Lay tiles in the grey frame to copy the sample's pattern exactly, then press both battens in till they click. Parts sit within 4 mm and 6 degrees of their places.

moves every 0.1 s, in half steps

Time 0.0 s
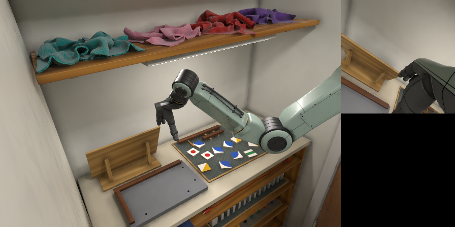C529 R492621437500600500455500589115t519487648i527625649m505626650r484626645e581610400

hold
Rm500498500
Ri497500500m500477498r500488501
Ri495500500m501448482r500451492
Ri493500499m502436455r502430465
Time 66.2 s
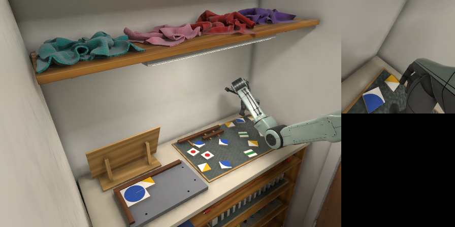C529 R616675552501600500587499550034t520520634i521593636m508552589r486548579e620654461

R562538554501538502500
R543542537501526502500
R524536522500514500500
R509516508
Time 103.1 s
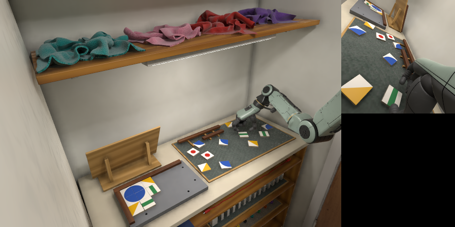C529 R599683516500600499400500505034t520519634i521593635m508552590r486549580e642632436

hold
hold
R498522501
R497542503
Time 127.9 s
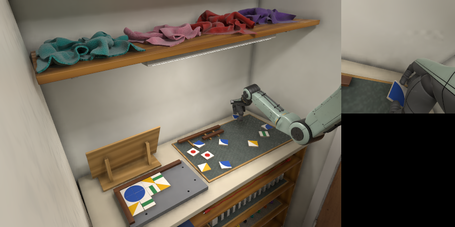C529 R594677543500600503496497600027t522524629i522588630m508553576r486551568e632631434

R416496396503490500500
R419500396503490500500
R420502397503488500500
R417502397503488500500
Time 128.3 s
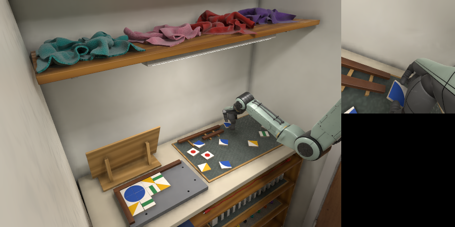C529 R576677521500600506487494599027t522524629i522588630m508554576r486551568e631637419

R416500396501490502500
R419500396501490502500
R419502396501490502500
R420502397501490502500
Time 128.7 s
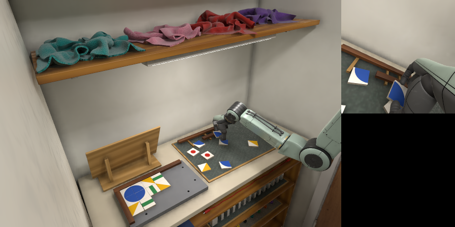C529 R559677501499600508481492598027t522524629i522588630m508554576r486551568e630640408

R418500399501488502500
R417500397501488502500
R419502396501490502500
R420502397504490502500
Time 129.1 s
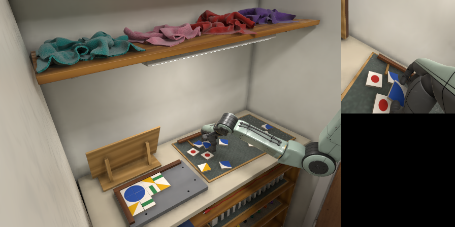C529 R541677478498599510474489596027t522524629i522588630m508554576r486551568e627640402

R418500399504488502500
R418500399501488502500
R418500399501490502500
R418500399501490502500
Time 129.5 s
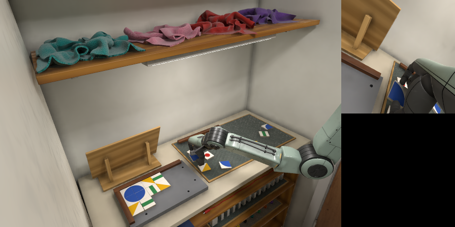C529 R520677453496599514465485593027t522524629i522588630m508554576r486551568e620639398

R420500400501490502500
R421500399503490503500
R421498399503488503500
R418498399501488502500
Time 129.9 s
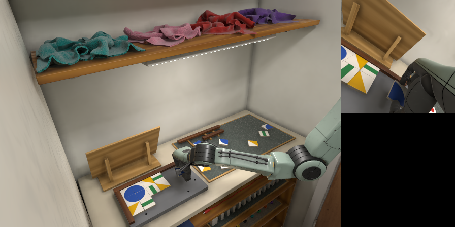C529 R501677431493598516458482589027t522524629i522588630m508554576r486551568e609635393

R420500400501490502500
R421506399501490504500
R425510403501490504500
R443518428501492502500
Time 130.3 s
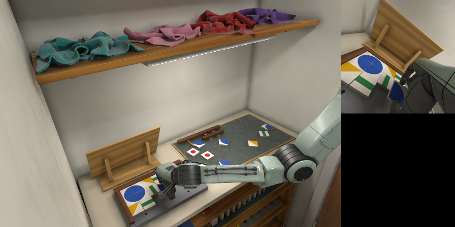C529 R485678412491598518453480586027t522524629i522588630m508554576r486551568e594627385

R465524456501494502500
R483518480498496501500
hold
R501500502
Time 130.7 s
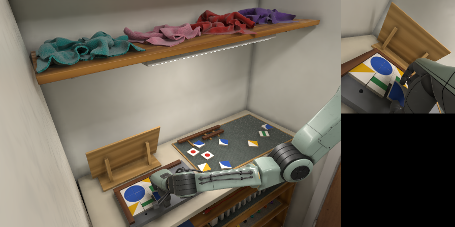C529 R480682406490598518451480585027t522524629i522588630m508554576r486551568e589624382

hold
R501502502
R498512501498500501500
R498522501497500503500
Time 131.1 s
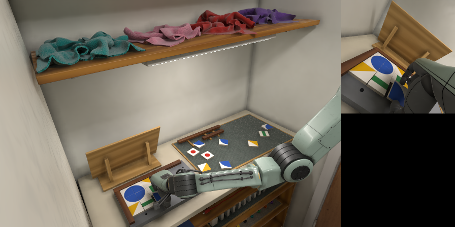C529 R480684406490598517451480585027t522524629i522588630m508554576r486551568e590624383

R498520501
R497514503
R494508502
R493502501
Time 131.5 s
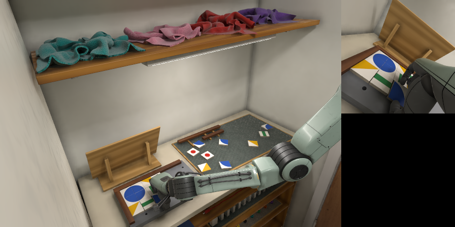C529 R479687407489598516451481585027t522524629i522588630m508554576r486551568e589623383

R496500501
hold
hold
Rt500506499i501495499r500501500
Rt500502500i500498500r500501500
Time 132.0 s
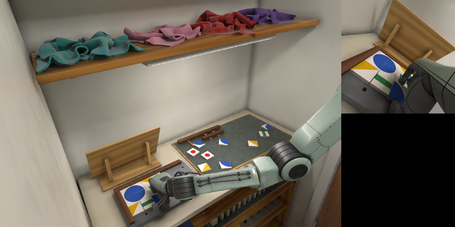C529 R478687407489598516451481585028t522524629i522588631m508554576r486552568e588623383

R500498500501500502500t500499500i500501500r500499500
R501494502r500499500
R503490500t500499500
R501490502503500500500t500499500i500500499
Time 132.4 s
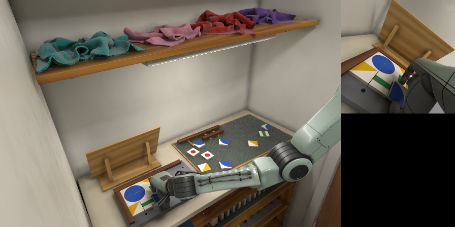C529 R479685407488598517451480585030t522523630i522589631m508554576r486551568e589623383

R498496507t499497503i499503503
R493498511t497495505i498504505m500499502r500500502
R494496508t498497504m500499507r500499506
R498490504i500501502r500499506
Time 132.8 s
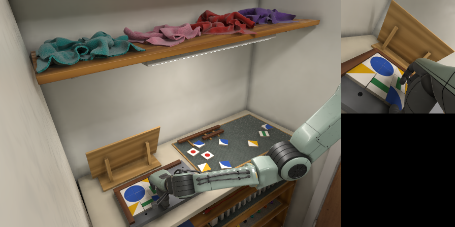C529 R478684409488598518451479585036t520518634i521593635m508553581r486550572e588623383

R501476502t499501501m500500506r500498506
R507464502t500501500m500500504r500499503
R534472518499504498500t501501500m500500504r500499504
R565490539495510497500m500500504r500500503
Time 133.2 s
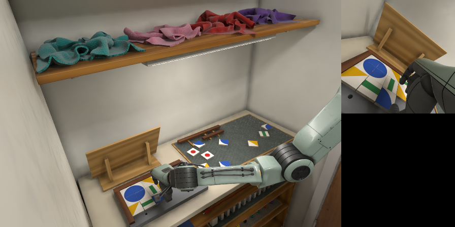C529 R483678411489598517453480586034t520520634i521593636m508553586r486548577e591625384

R587500555493516495500m500500503r500500503
R597498561493518495500m500500502
R602498563493518495500r500500501
R603500565493518495500m500500501r500500501
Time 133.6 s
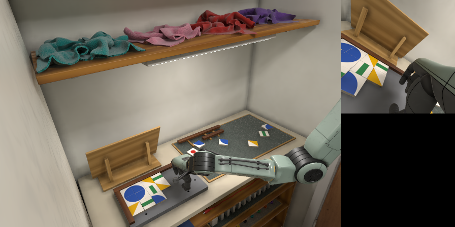C529 R505678424493599512464486592034t520520634i521593636m508552589r486548579e607634389

R602500563493518495500
R602498563493518495500
R603498565493518495500
R603500565495518497500
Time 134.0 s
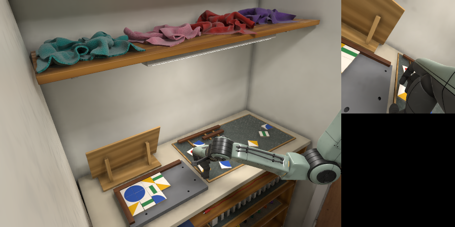C529 R528677437497600507476492597034t521520634i521593636m508552589r486548580e622640393

R603500565495518497500
R603502565493518495500
R599508563493518495500
R592518558495518497500
